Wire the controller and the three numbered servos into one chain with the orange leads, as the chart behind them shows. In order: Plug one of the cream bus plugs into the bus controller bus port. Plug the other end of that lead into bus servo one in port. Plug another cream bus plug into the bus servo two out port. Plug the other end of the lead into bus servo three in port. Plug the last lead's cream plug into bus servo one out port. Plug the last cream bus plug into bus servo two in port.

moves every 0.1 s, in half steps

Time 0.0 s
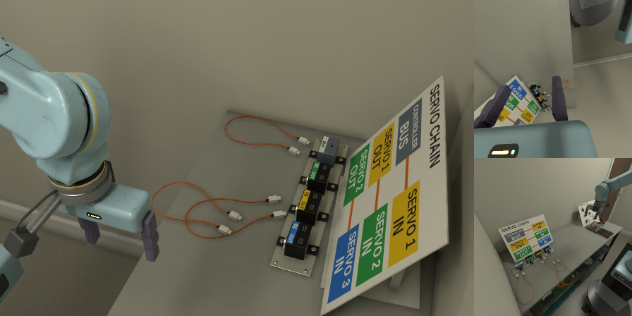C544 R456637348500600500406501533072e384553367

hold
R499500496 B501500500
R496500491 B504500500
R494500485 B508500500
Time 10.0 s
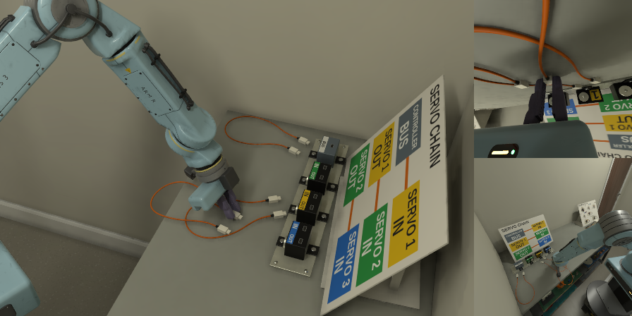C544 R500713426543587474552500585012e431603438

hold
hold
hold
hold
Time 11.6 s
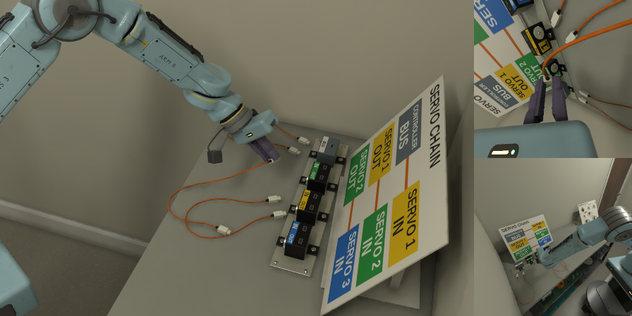C544 R520693445564571471437571531012e432601435

R556496553436432513500e527544504
R551494553436434513500
R550494549436440513500
R550496549435442511500
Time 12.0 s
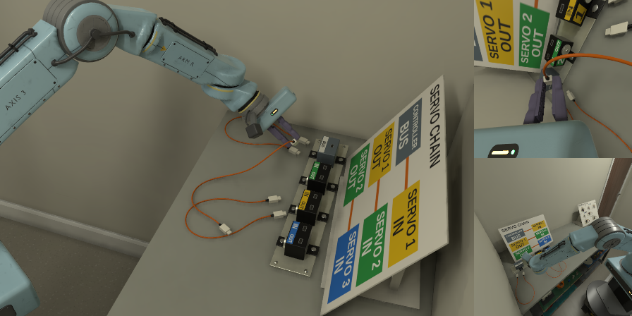C544 R532691456572562470431563464012e437611437

R551498546435446511500
R549498543438450512500
R548500539438452512500
R552506529435454511500
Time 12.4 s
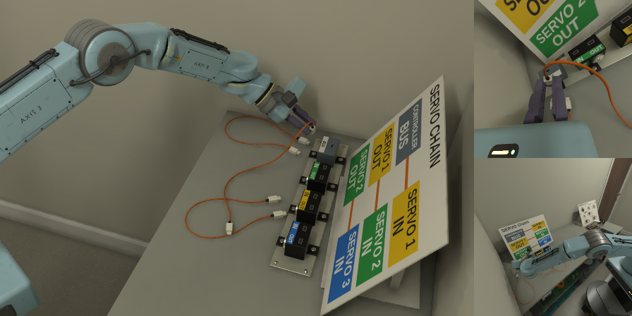C544 R543691465579554470450528418012e442624439

R557512518435454511500
R553516504454466508500
R542518492478484504500
R525518492
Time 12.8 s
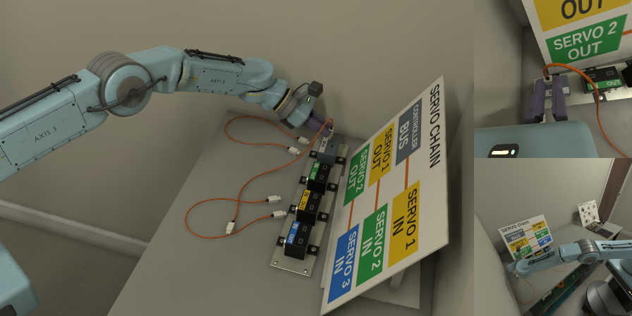C544 R553694466582550471466500406012e448639437

R513514495
R504508499
hold
hold
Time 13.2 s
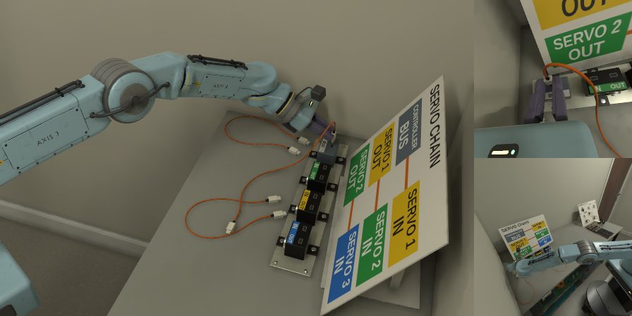C544 R554696466582550471467501406012e449642436

hold
hold
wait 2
R502506499
R504512499498498501500
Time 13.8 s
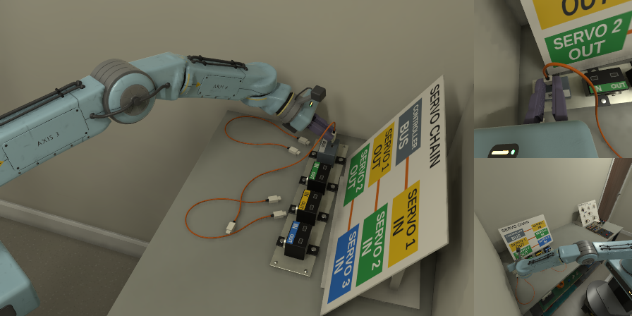C544 R554696465582550471467500406012e449643436

R502516499
R500514500
R501512502
R500510500
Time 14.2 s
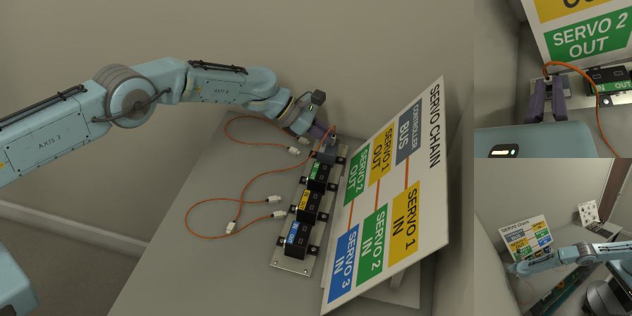C544 R554699466582550472467500405012e449645436

R500512500
R502514499
R502518499
R502522499
